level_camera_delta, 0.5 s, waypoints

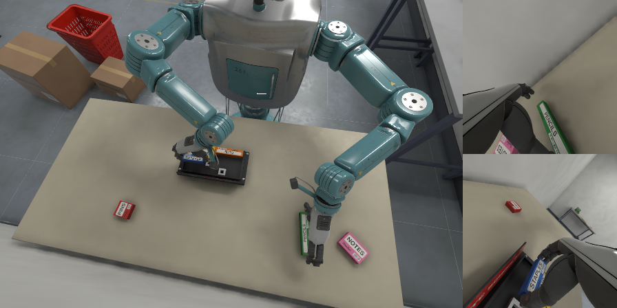R -158 679 300, 0 100 1, -99 0 16, 72, tips 15 3 124, 21 90 126, 4 91 126. L 206 701 56, 0 100 -1, 8 1 100, 96, tips 15 33 110, 21 -127 110, 4 -127 112. Base. Camera 745, -3 91 42, 100 4 0

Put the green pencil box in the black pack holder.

R500504500500500500485t500509500i499496501m500495500 L500501500500501500500t500500500i500500499m500500500 B500501500
